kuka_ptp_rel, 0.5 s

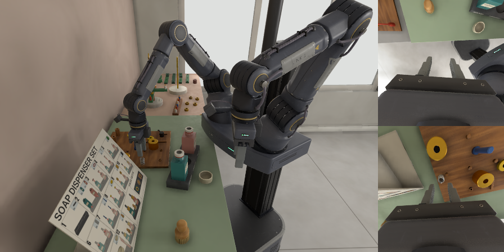R joints -19 48 -15 91 -12 46 59, 509 -135 87, -1 0 -100, -67 -75 1, 34. L joints -3 4 -5 105 -21 71 -35, 382 293 281, 0 0 -100, -63 -78 0, 46. Torso joints 519. Base. Camera 768 644 672, -47 -73 -50, -84 54 0

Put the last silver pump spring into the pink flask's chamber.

R: PTP_REL {A1 0.91, A2 1.47, A3 -0.09, A4 0.13, A5 -0.01, A6 -2.09, A7 -0.45}
